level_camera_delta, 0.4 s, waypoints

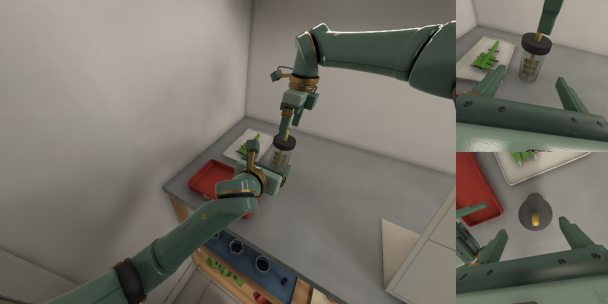R 186 270 437, -2 100 -1, 62 2 78, 92. L 124 337 357, 52 31 79, 83 0 -55, 90. Base. Camera 449, 0 64 77, 100 0 0

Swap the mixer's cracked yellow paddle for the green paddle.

R500536508500503498500 L542547560500500500500
